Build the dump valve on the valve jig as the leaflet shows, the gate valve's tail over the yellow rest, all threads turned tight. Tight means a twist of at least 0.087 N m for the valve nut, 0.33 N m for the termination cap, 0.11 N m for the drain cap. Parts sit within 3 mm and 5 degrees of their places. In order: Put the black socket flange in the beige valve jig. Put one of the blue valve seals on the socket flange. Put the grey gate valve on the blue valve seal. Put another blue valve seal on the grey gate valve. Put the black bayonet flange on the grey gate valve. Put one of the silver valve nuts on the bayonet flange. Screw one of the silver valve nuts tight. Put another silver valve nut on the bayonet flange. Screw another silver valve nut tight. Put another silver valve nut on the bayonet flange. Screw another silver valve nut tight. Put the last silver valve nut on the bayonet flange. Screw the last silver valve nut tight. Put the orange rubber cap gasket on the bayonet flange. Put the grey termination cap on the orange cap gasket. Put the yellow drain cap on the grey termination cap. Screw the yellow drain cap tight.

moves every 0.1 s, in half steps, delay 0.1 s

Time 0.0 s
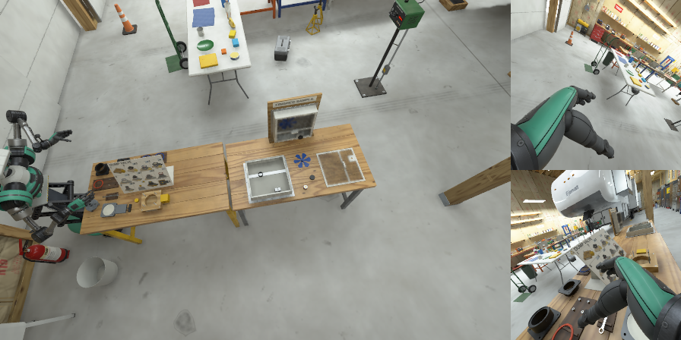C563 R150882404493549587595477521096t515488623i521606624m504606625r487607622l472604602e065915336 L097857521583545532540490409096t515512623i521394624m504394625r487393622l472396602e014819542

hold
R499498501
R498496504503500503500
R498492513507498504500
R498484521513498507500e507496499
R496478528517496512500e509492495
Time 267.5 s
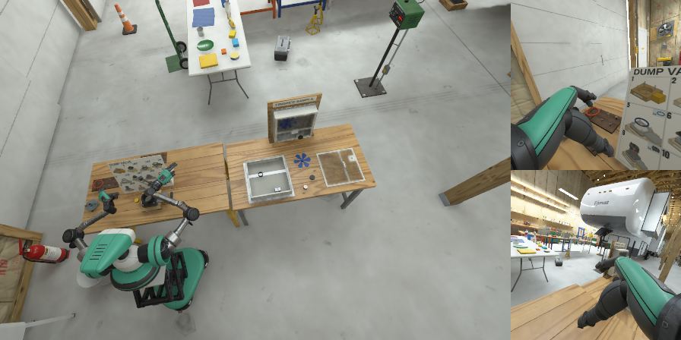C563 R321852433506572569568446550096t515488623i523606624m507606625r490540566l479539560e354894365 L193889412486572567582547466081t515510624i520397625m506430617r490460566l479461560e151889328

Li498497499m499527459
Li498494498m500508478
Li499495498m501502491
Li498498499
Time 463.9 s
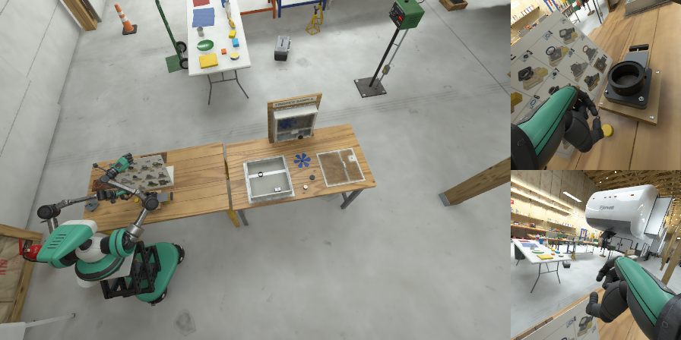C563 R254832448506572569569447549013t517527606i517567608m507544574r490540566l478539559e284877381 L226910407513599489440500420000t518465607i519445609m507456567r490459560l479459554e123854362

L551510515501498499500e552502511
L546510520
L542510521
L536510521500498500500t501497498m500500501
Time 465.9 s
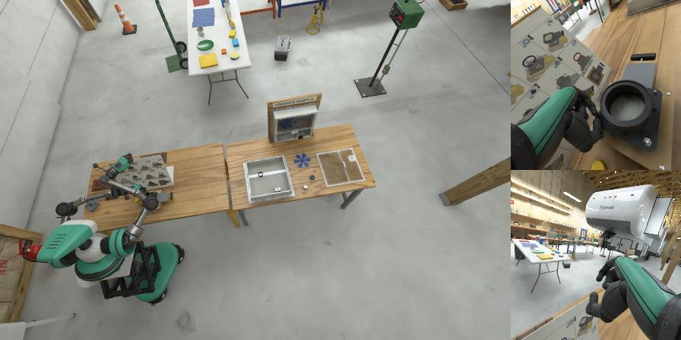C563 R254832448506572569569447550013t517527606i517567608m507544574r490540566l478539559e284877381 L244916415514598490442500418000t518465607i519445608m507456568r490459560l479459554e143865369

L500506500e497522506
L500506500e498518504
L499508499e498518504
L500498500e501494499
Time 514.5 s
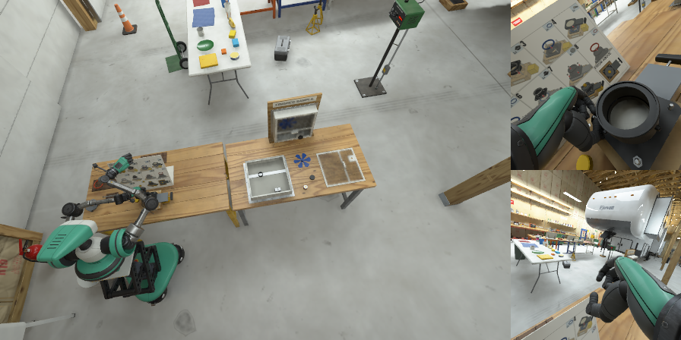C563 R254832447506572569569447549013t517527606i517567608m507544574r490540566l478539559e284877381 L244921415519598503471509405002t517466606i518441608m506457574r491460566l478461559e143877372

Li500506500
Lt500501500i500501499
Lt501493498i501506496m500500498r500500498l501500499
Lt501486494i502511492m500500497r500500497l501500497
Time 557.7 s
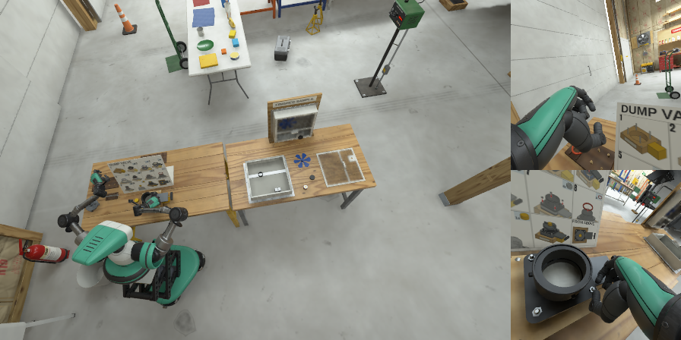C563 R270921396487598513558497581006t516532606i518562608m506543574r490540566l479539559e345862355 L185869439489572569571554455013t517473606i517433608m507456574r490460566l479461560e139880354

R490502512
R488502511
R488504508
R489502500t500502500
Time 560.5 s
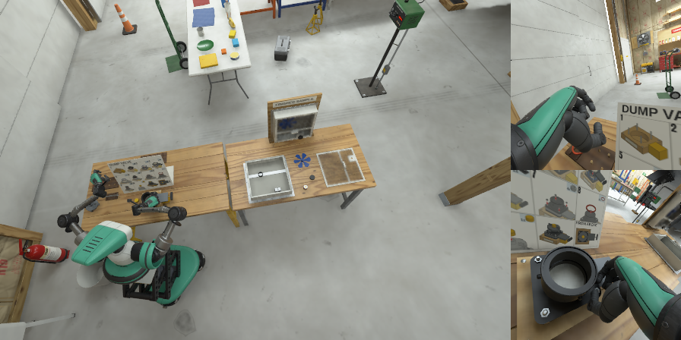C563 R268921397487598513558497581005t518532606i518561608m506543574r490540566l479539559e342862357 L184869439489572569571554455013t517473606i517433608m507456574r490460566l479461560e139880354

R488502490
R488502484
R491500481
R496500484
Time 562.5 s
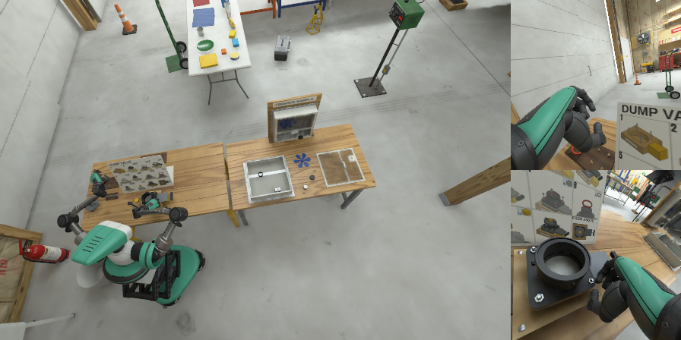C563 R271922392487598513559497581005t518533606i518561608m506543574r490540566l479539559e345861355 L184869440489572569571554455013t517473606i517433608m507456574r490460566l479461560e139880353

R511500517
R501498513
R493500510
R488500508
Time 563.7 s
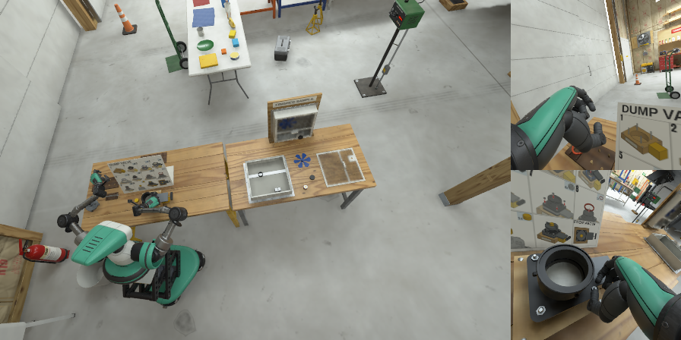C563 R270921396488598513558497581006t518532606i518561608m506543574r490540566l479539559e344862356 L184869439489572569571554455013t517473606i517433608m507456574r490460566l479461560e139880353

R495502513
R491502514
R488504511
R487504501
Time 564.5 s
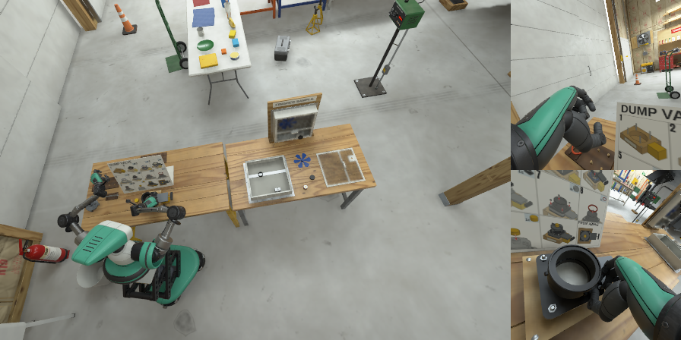C563 R266922395488598513559497581004t518534606i518562608m506543574r490540566l479539559e341862358 L185869440489572569571554455013t517473606i517433608m507456574r490460566l479461560e139880354

R506502489
R513502490
R516502490e510494490
hold
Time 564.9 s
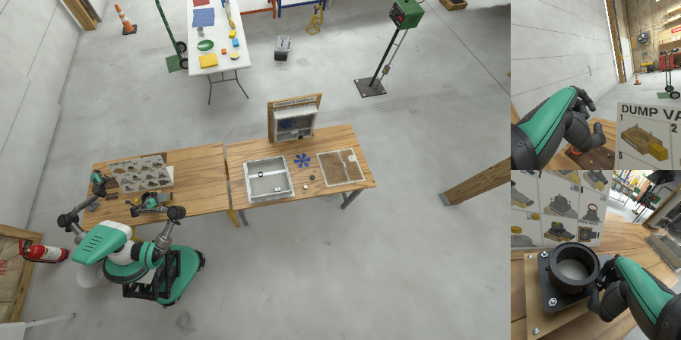C563 R266922394487598513558497581005t518533606i518562608m506543575r490540566l479539559e341862358 L184870440489572568571554455013t517473606i517433608m507456574r490460566l479461560e139880353

hold
hold
hold
R496500498t500501499m500500499
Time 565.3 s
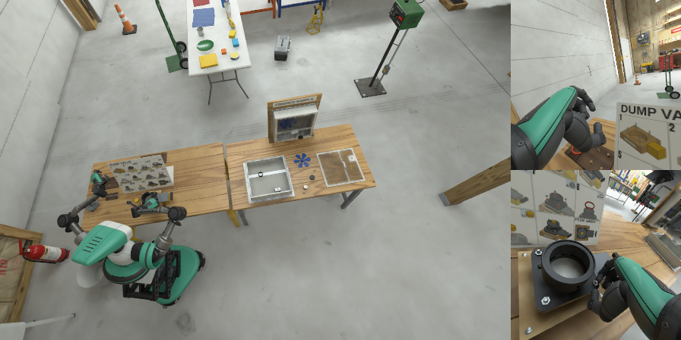C563 R268922393488598513559497581005t518533606i518563608m506543575r490540566l479539559e342861356 L185869439489572569571554455013t517473606i517433608m507456574r490460566l479461560e139879353

Rt500503498i500496498m500500497r500500497l500501498
Rt500504498l501500497
R497500497m500500497r500500497l501500497
R503500492t500497502i500500501m500500502r500500502l500500502
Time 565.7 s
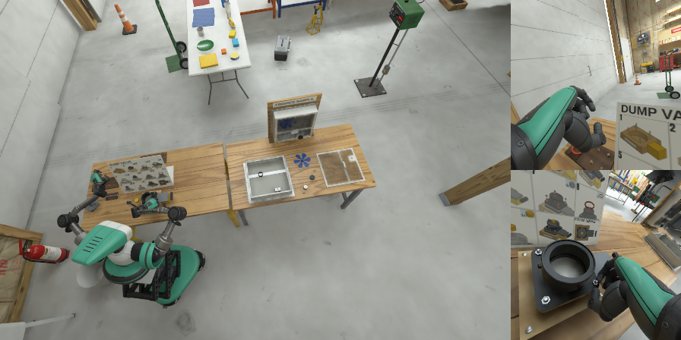C563 R268922393488598513559497581002t518536604i518561607m507543572r490540564l479539557e343861356 L185869440489572569571554455013t517473606i517433608m507456574r490460566l479461560e139879353

R509500489l500500503
R510498493
R511500503
R514500514
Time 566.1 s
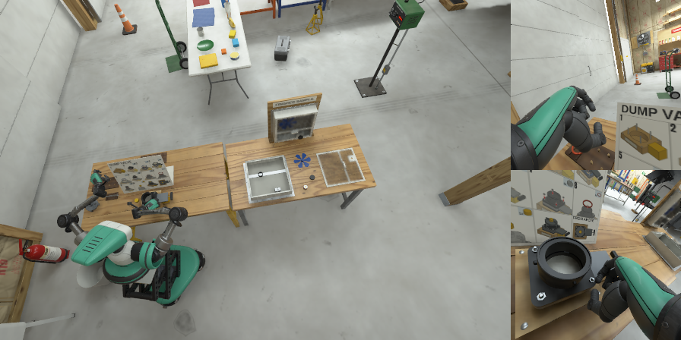C563 R270922391488598513559497581005t518533606i518561608m507543574r490540566l479539560e345862355 L185869439489572569571554455013t517473606i517433608m507456574r490460566l479461560e139879353

R515500519
R514500517
R504500513
R494500511
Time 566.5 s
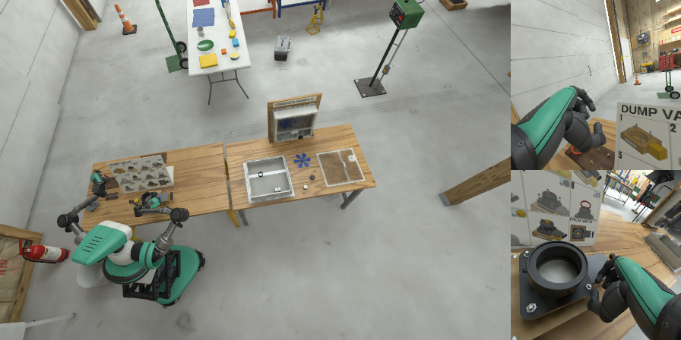C563 R273922395487598512559497581005t518533606i518561608m507543574r490540566l479539560e347862354 L185869440489572569571554455013t517473606i517433608m507456574r490460566l479461560e139879353

R487500510
R486500508
hold
hold
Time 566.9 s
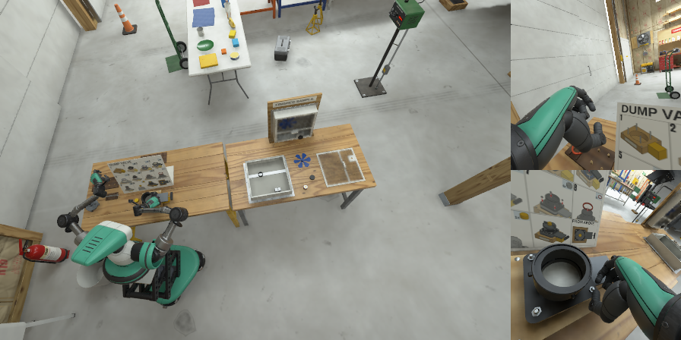C563 R271921396488598513558497581005t515533606i518561608m507543574r490540566l479539560e345862355 L185869439489572569571554455013t517473606i517433608m507456574r490460566l479461560e139879353

Rt504500501
hold
hold
R497502506
R498504507
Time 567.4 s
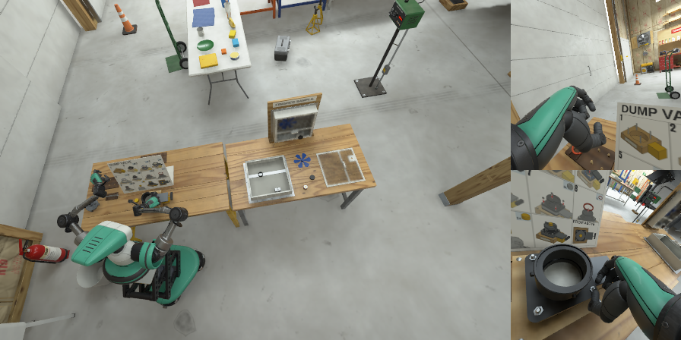C563 R270921396487598513558497581006t517532607i518561608m507543574r490540566l479539560e345862356 L185869439489572569571554455013t517473606i517433608m507456574r490460566l479461560e139879353

R496504510t501501500
R493504513
R491504511t500502499
R489504505
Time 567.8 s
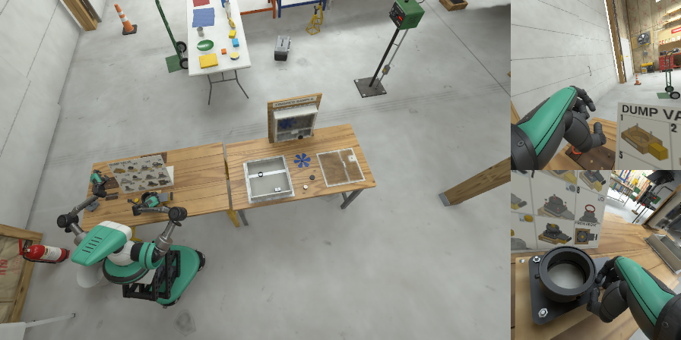C563 R269921397488598513558497581007t518531607i518561608m507543574r490540566l479539560e343862356 L184869439489572569571554455013t517473606i517433608m507456574r490460566l479461560e139879353

R487502493
R486502483
R486502480
R491500481e491492503
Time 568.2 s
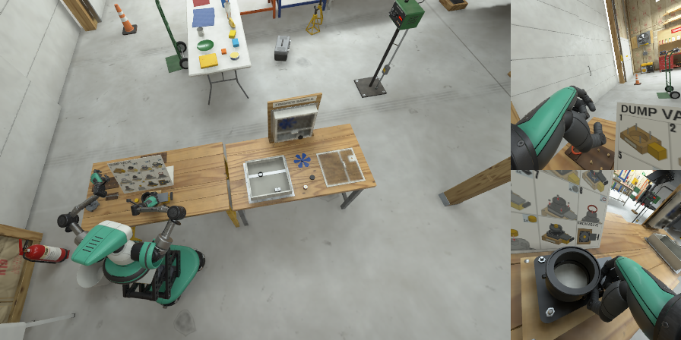C563 R266922396488598513559497581004t518534606i518562608m507543574r490540566l479539560e341862358 L185869440489572569571554455013t517473606i517433608m507456574r490460566l479461560e139879353

R500500486
R507502490
R514502492
R516500490
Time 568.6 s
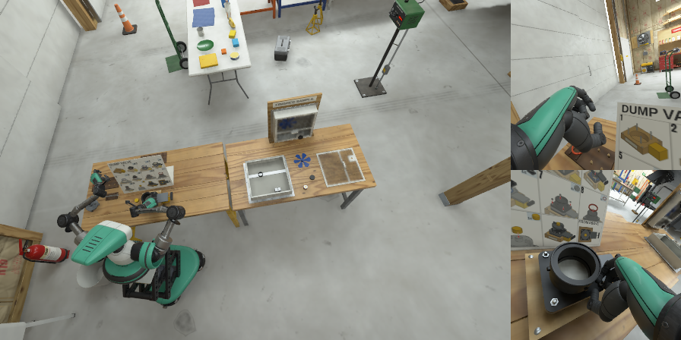C563 R266922394488598513558497581005t518533606i518562608m507544574r490540566l479539560e341861357 L184869440489572568571554455013t517473606i517433608m507456574r490460566l479461560e139879353

hold
hold
hold
hold
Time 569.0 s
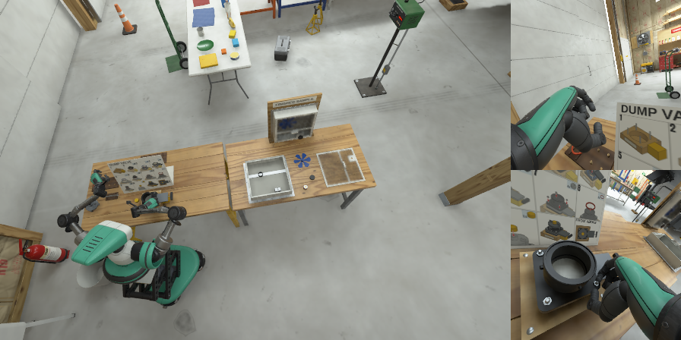C563 R268922393488598513559497581005t518533606i518563608m507544575r490540566l479539560e342862357 L185869440489572569571554455013t517473606i517433608m507456574r490460566l479461560e139879353

hold
R500502494
R504502490
R509500489
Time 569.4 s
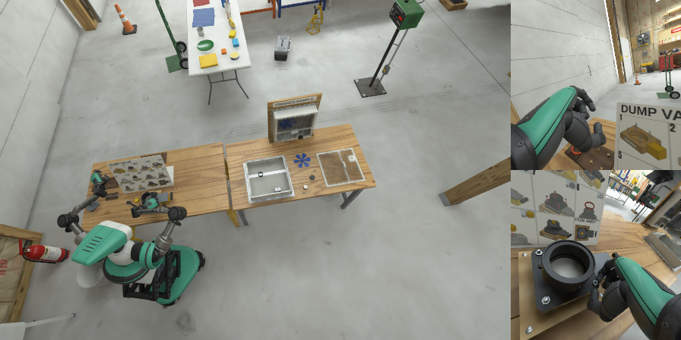C563 R268922393488598513559497581005t518533606i518563608m507544575r490540566l479539560e343862356 L185869440489572569571554455013t517473606i517433608m507456574r490460566l479461560e139879353

R510500493
R513500505i500499500
R514500514
R515500519
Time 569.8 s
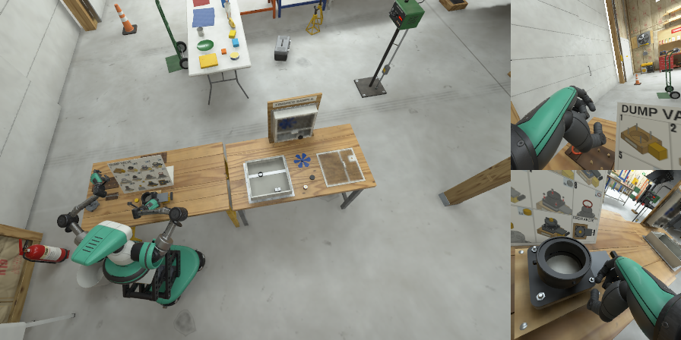C563 R270922391488598513558497581004t518533606i518561608m507543574r490540566l479539560e345862355 L185869439489572569571554455013t517473606i517433608m507456574r490460566l479461560e139879353

R511500517
R502500514
R494500511
R488500508
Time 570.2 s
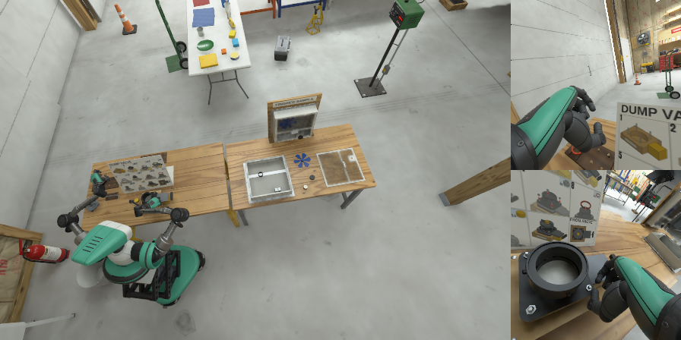C563 R272922395487598512559497581004t518533606i518561608m507543574r490540566l479539560e347863354 L185869440489572569571554455013t517473606i517433608m507456574r490460566l479461560e139879353

R487500507
hold
R494500503
Rt504499502
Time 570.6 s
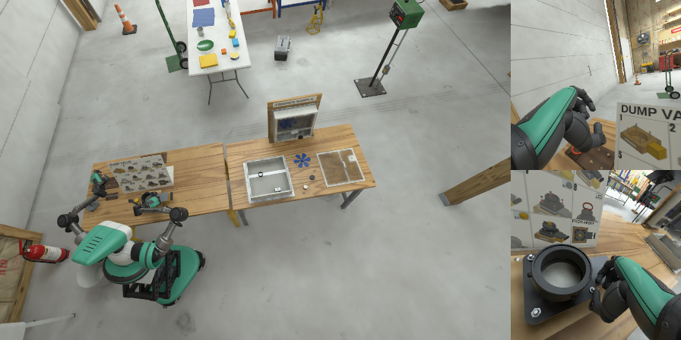C563 R271922396488598513559497581004t515533605i518561608m507543574r490540566l479539560e345863355 L185869439489572569571554455013t517473606i517433608m507456574r490460566l479461560e139879353

hold
Rt505499502
hold
R494502506t506499502
R490502510
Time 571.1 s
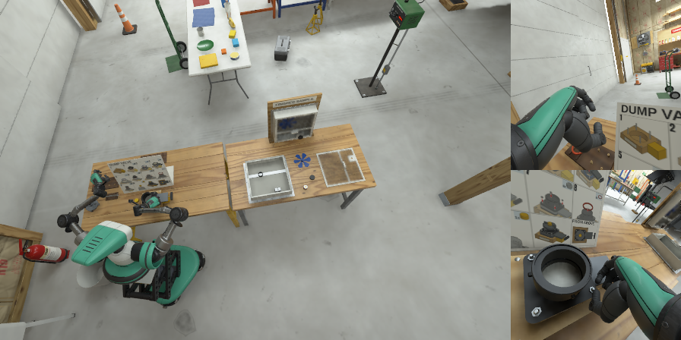C563 R271922396487598513558497581005t515533606i518561608m507543574r490540566l479539560e345863355 L185869439489572569571554455013t517473606i517433608m507456574r490460566l479461560e139879353

R486502514t507499502
R481502515t509499502e483496511
R477502511e479492509
R473504504t512500502
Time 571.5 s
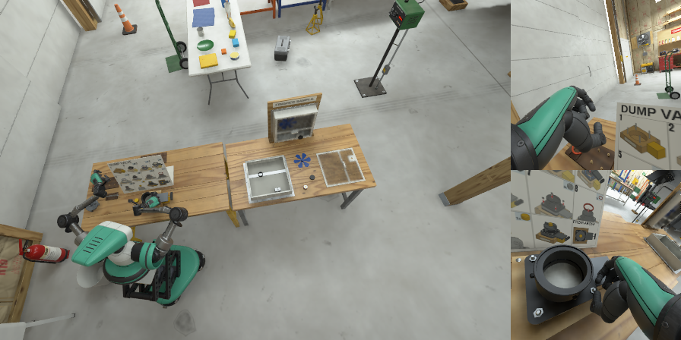C563 R270921396488598513558497581005t511533606i518561608m507543574r490540566l479539560e343862356 L186869439489572569571554455013t517473606i517433608m507456574r490460566l479461560e140880354

R472502496t513500501
R483504485t500501499
R492502483t498500500
R502502487t496500500
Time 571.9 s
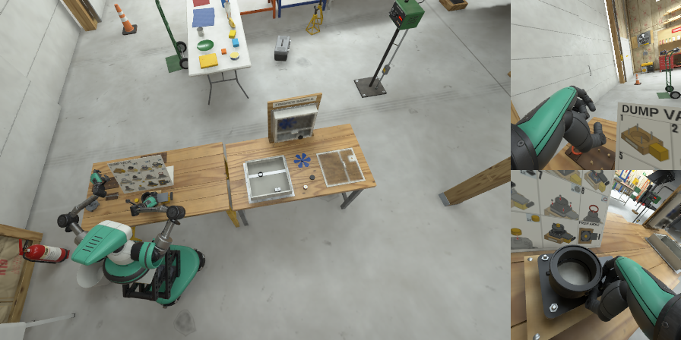C563 R265922395487598513558497581004t522533606i518561608m507543574r490540566l479539560e340862358 L184869440489572568571554455013t517473606i517433608m507456574r490460566l479461560e139880354

R507500490
R513502490
R514502489
hold
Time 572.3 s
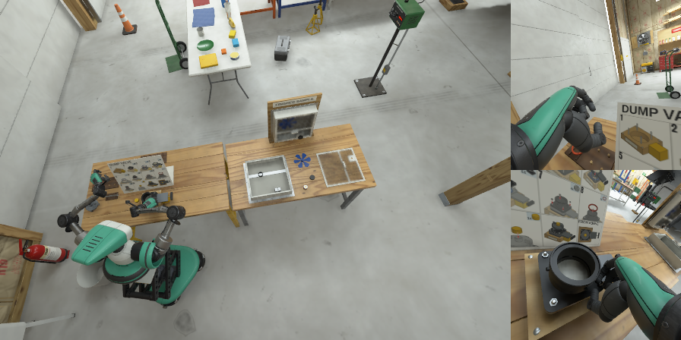C563 R266922394487598513558497581004t518533606i518562608m507543574r490540566l479539560e341862357 L184870440489572568571554455013t517473606i517433608m507456574r490460566l479461560e139880354

hold
hold
hold
hold
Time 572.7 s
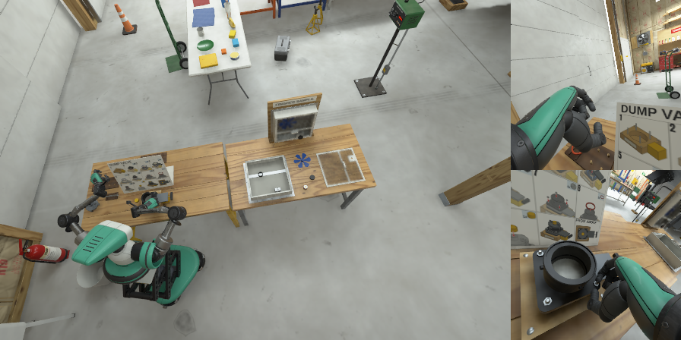C563 R268922393488598513559497581005t518533606i518563608m507544575r490540566l479539560e342862357 L185869440489572569571554455013t517473606i517433608m507456574r490460566l479461560e140880354

hold
R502500493
R504500490
R509502489
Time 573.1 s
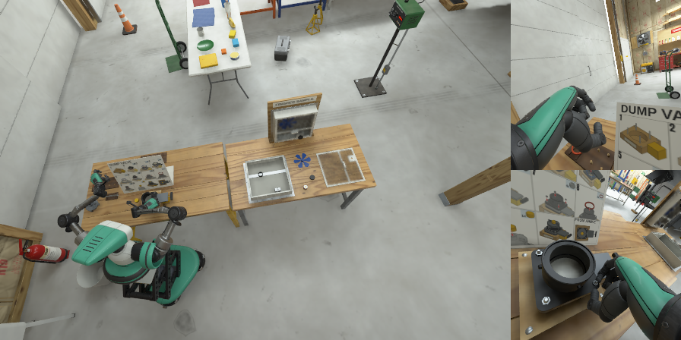C563 R268922393488598513559497581005t518533606i518563608m507544575r490540566l479539560e343862356 L185869440489572569571554455013t517473606i517433608m507456574r490460566l479461560e140880354

R510500493
R511500503
R514500512
R515500519
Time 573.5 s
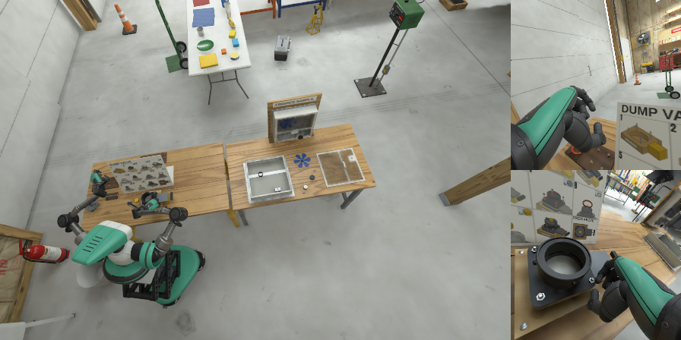C563 R270922392488598513559497581004t518533606i518561608m507543574r490540566l479539560e345862355 L185869439489572569571554455013t517473606i517433608m507456574r490460566l479461560e139880354

R512500519
R502500514
R493500510
R488500508
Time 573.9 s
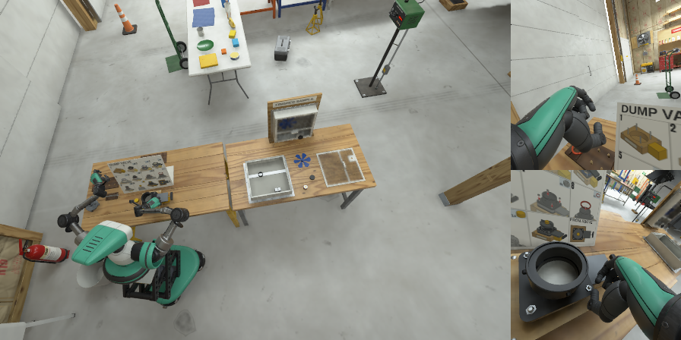C563 R272922395487598513559497581004t517533606i518561608m507543574r490540566l479539560e346863355 L185869439489572569571554455013t517473606i517433608m507456574r490460566l479461560e139880354

R487500507
hold
hold
Rt504499501
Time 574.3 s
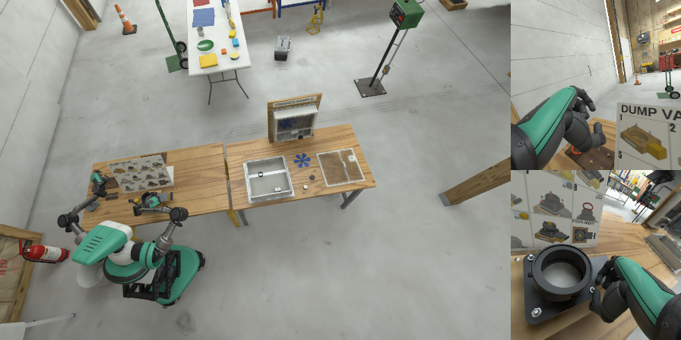C563 R271922396488598513559497581004t514533605i518561608m507543574r490540566l479539560e345863355 L185869439489572569571554455013t517473606i517433608m507456574r490460566l479461560e139880354

Rt505499501
hold
Rt506499502
R494500506
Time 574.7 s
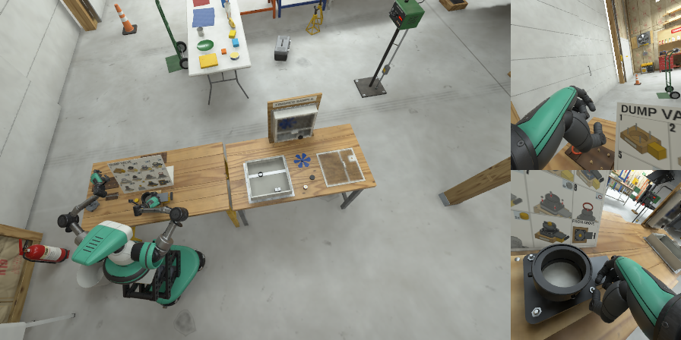C563 R271922396488598513558497581004t515534605i518561608m507543574r490540566l479539560e345863355 L185869439489572569571554455013t517473606i517433608m507456574r490460566l479461560e139880354

R490500510t507498502e490494507
R484502512e484492507
R480502514t509499502
R476502509
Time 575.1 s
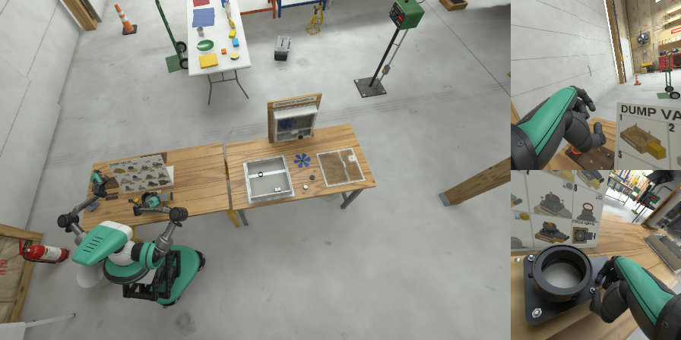C563 R271921396488598513559497581004t513533606i518561608m507543574r490540566l479539560e344862356 L185869439489572569571554455013t517473606i517433608m507456574r490460566l479461560e140880354

R472502502t512498502
R469502494
R468500489t514497503
R482502487t503500501
